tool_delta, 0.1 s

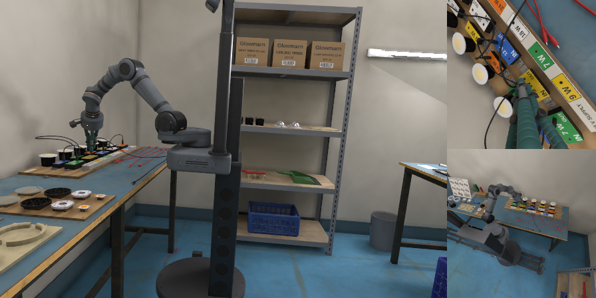R -653 279 1555, -22 86 45, 97 25 -1, 10. Base. Camera 1124, 1 16 99, 100 -6 0

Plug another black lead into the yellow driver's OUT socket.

R500501505500500500490 B500500500
